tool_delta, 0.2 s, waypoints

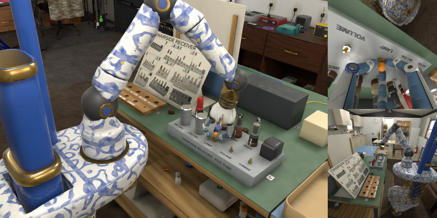R 207 648 932, -12 97 21, -63 -24 74, 24, tips 0 -20 147, 17 10 147, -17 10 146. Base. Camera 1528, 1 51 86, 100 -3 0

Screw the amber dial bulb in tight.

R500500499500500499499i500500500m500500500 B500500500
